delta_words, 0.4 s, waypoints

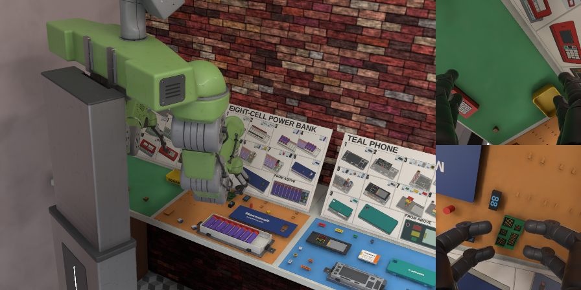R 76 999 1633, 4 100 2, -97 3 23, 36, tips 18 -26 131, 18 26 131, -18 26 131, -18 -26 131. L -244 919 1811, 0 100 -1, 96 0 29, 126, tips 18 74 147, 18 -74 147, -18 -74 147, -18 74 147. Base. Camera 1029, 2 45 90, 100 -4 0

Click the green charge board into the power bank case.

R right 3 down 2 away 13 tipnear 2 cw 21 close 1t500500500i500500500m500500500r500500500 L right 0 B500500500
